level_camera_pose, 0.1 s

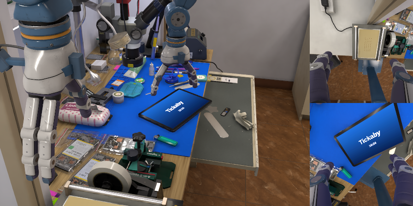R 63 527 964, 0 100 0, 90 0 43, 126, tips 0 -74 145, 12 73 147, -12 72 147. L -132 299 396, 0 100 0, 22 0 97, 126, tips 0 75 145, 12 -74 147, -12 -74 147. Camera 1413, 0 52 85, 100 0 0
R516632491500600500590500543126t500500500i500500500m500500500 L467575349500600500522500597126t500500500i500500500m500500500

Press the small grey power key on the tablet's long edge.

R517630490500600499588500548126t500501500m500501500
